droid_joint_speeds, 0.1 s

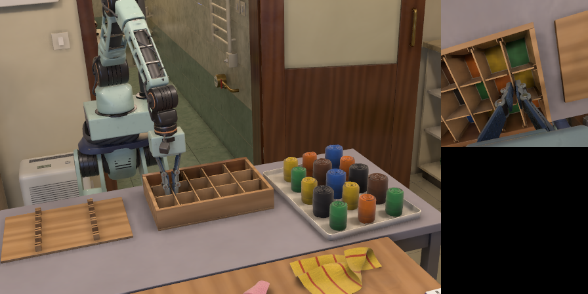R joints -6 37 4 101 -4 42 13, 526 80 58, 0 0 -100, -2 -100 0, 9. Torso joints 373. Base. Camera 1978 -191 801, -88 26 -39, 30 95 -5

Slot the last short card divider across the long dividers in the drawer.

[0.00, 0.00, 0.00, 0.00, 0.00, 0.00, 0.00, 0.84, 0.000, 0.000, 0.000, 0.00]
